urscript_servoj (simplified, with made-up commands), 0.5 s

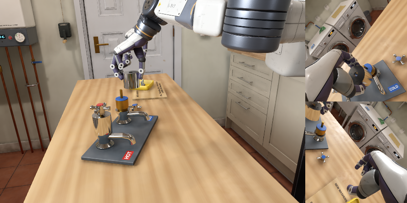R joints 89 33 -77 84 81 -65 11, 649 -83 202, 0 0 -100, 76 65 0, 30, tips 15 15 124, 15 77 125, 6 44 74, -10 40 66, -22 39 60. L joints 93 48 -86 103 64 -73 55, 611 191 184, 0 0 -100, -100 7 0, 45, tips 15 -13 124, 23 -74 125, 7 -74 125, -10 -42 56, -22 -41 51. Torso joints 715. Base. Camera 412 912 368, 17 -92 -35, -99 -16 -4
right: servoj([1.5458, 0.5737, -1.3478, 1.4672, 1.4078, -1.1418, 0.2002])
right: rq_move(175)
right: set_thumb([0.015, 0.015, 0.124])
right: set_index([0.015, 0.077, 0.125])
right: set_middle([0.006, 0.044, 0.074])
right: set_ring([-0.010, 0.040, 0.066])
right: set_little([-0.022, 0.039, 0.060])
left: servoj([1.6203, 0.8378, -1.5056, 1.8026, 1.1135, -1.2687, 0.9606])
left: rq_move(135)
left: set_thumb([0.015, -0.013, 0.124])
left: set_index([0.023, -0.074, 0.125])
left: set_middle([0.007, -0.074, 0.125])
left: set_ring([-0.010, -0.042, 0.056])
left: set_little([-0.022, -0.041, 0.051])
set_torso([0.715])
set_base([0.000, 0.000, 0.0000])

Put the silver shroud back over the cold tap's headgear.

right: servoj([1.5482, 0.5745, -1.3461, 1.4670, 1.4105, -1.1440, 0.1995])
right: set_little([-0.021, 0.039, 0.060])
left: servoj([1.5852, 0.7523, -1.5507, 1.6526, 1.0864, -1.1771, 0.9226])
left: rq_move(174)
left: set_thumb([0.015, -0.029, 0.122])
left: set_index([0.023, -0.066, 0.124])
left: set_middle([0.006, -0.066, 0.123])
left: set_ring([-0.011, -0.043, 0.056])
left: set_little([-0.021, -0.042, 0.051])
set_torso([0.714])
set_base([0.000, 0.000, 0.0003])
